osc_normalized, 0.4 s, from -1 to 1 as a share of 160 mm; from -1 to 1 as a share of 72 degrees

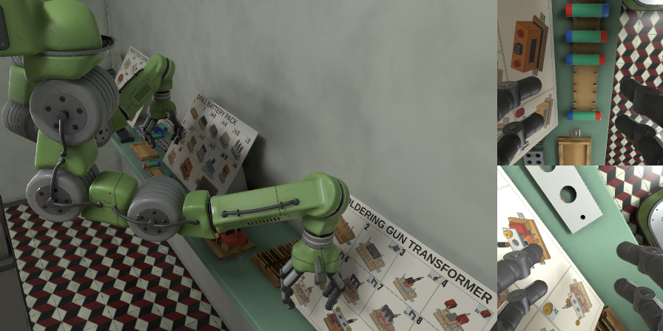R 450 -428 126, 2 -1 -100, -85 53 -2, 62, tips 19 -39 147, 18 39 147, -18 39 147, -18 -39 147. L 442 368 154, 0 0 -100, -100 1 0, 66, tips 18 41 146, 18 -41 146, -18 -41 146, -18 41 147. Base. Camera -44 -915 787, 49 74 -47, 85 -52 6

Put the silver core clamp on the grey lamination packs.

[-0.085, -0.426, -0.287, 0.010, 0.018, 0.354, 0.01, 0.000, 0.000, 0.000, 0.000, 0.000, 0.000, 0.000, 0.000, 0.000, 0.000, 0.000, 0.000, 0.000, -0.003, 0.001, 0.000, 0.000, 0.000, -0.05, 0.000, 0.000, 0.000, 0.000, 0.000, 0.000, 0.000, 0.000, 0.000, 0.000, 0.000, 0.000, 0.000, 0.000, 0.000]
